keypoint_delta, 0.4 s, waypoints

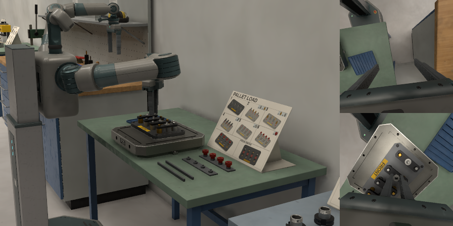R -84 545 2239, 0 100 0, 52 0 85, 22. L -344 309 2864, 0 100 0, -47 0 88, 128. Base. Camera 703, 0 24 97, 100 0 0

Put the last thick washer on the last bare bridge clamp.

R501501499511500519488500481 L500500500 B500500500
